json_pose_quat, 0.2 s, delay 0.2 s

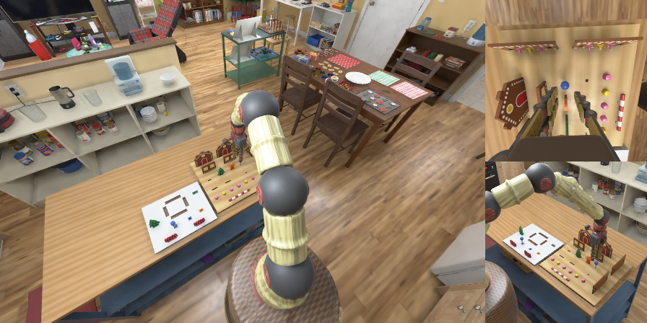R 648 -265 977, 0 2 -100, -100 6 0, 36. Base. Camera 42 142 1846, 50 -36 -78, -58 -81 0
{"arm": {"position": [0.648, -0.265, 0.977], "rotation": [0.005, -0.684, 0.730, 0.007], "gripper": 0.036}, "base": [0.000, 0.000, 0.000]}

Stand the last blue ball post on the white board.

{"arm": {"position": [0.650, -0.279, 0.964], "rotation": [0.003, -0.684, 0.730, 0.003]}}
